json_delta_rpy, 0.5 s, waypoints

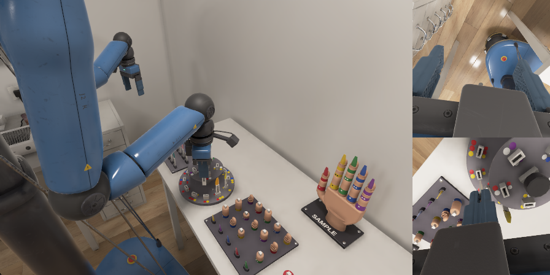R 308 -193 125, 0 1 -100, 73 69 0, 2. L 443 425 174, 0 0 -100, 9 -100 0, 94. Base. Camera -40 -596 634, 55 60 -58, 71 -70 -5

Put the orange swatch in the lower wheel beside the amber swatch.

{"right": {"position": {"x": -2.8, "y": -4.5, "z": -40.9}, "rotation": {"roll": -0.4, "pitch": -0.1, "yaw": 1.4}, "grip": 0.00}, "left": {"position": {"x": 0.5, "y": 0.2, "z": -0.5}, "rotation": {"roll": 0.1, "pitch": 0.0, "yaw": 0.0}}}
